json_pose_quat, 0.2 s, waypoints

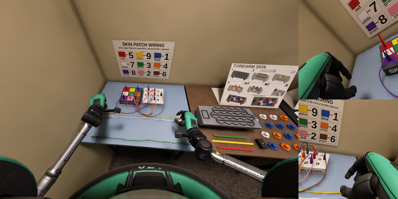R 375 -159 118, 54 33 -78, 83 -38 42, 7, tips 15 31 124, 15 63 125, 6 44 75, -10 40 66, -21 39 59. L 471 276 124, 43 16 -89, -86 -22 -46, 7, tips 16 -31 124, 15 -63 126, 7 -44 74, -9 -40 66, -22 -39 59. Base. Head 0 49. Camera 89 0 618, 64 0 -77, 0 -100 0
{"right": {"position": [0.375, -0.159, 0.118], "rotation": [0.030, 0.760, 0.558, 0.333], "gripper": 0.007, "thumb": [0.015, 0.031, 0.124], "index": [0.015, 0.063, 0.125], "middle": [0.006, 0.044, 0.075], "ring": [-0.010, 0.040, 0.066], "little": [-0.021, 0.039, 0.059]}, "left": {"position": [0.471, 0.276, 0.124], "rotation": [0.200, -0.771, 0.591, -0.126], "gripper": 0.007, "thumb": [0.016, -0.031, 0.124], "index": [0.015, -0.063, 0.126], "middle": [0.007, -0.044, 0.074], "ring": [-0.009, -0.040, 0.066], "little": [-0.022, -0.039, 0.059]}, "base": [0.000, 0.000, 0.000], "head": [0.002, 0.849]}

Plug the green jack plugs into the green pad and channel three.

{"right": {"position": [0.326, -0.181, 0.099], "rotation": [0.187, 0.747, 0.623, 0.135], "gripper": 0.008, "thumb": [0.015, 0.030, 0.124], "ring": [-0.010, 0.041, 0.065], "little": [-0.022, 0.040, 0.058]}, "left": {"position": [0.408, 0.294, 0.109], "rotation": [0.280, -0.734, 0.617, 0.050], "middle": [0.006, -0.043, 0.073], "ring": [-0.010, -0.040, 0.065]}, "head": [-0.003, 0.836]}
